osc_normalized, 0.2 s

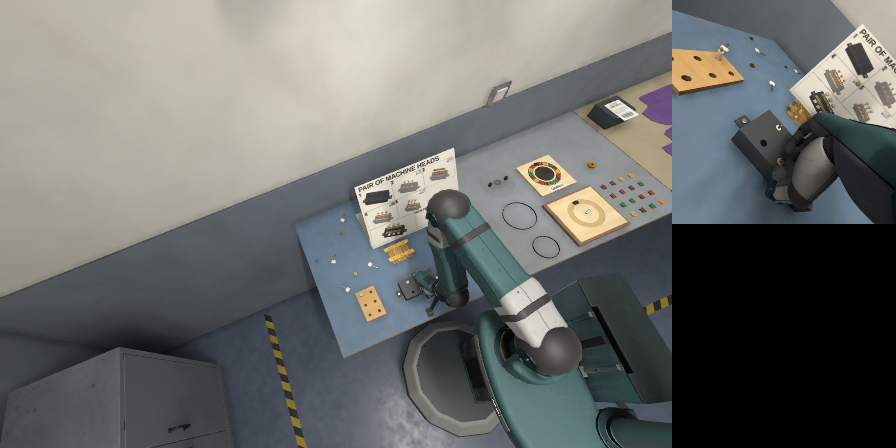R 196 -285 29, 0 0 -100, 39 -92 0, 12, tips 17 28 106, 18 66 107, 7 43 73. Base. Camera 409 46 1205, 6 -50 -87, -98 12 -13

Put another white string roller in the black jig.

[0.000, 0.000, 0.000, 0.000, 0.000, 0.000, 0.92, 0.000, 0.009, -0.005, 0.003, -0.009, -0.002, 0.000, -0.003, -0.008, 0.000, 0.000, 0.000]
